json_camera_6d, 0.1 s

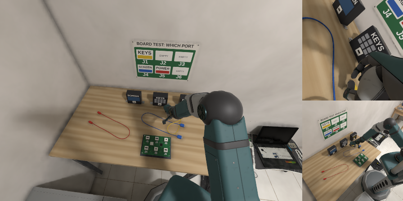R 124 108 900, 15 58 80, -35 -72 60, 2, tips 18 34 105, 19 58 106, 7 44 69. Base. Head 38 51. Camera 783, 0 -64 -77
{"arm": {"position": [0.124, 0.108, 0.900], "rotation": [-0.926, 0.368, -0.090, -0.346, -0.724, 0.597], "gripper": 0.002, "thumb": [0.018, 0.034, 0.105], "index": [0.019, 0.058, 0.106], "middle": [0.007, 0.044, 0.069]}, "base": [0.000, 0.000, 0.000], "head": [0.662, 0.883]}

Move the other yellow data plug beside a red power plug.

{"arm": {"position": [0.074, 0.106, 0.900], "rotation": [-0.904, 0.405, -0.135, -0.402, -0.703, 0.586], "gripper": 0.000, "thumb": [0.018, 0.037, 0.107], "index": [0.019, 0.055, 0.108], "middle": [0.006, 0.044, 0.074]}, "base": [0.000, 0.000, 0.000], "head": [0.662, 0.883]}
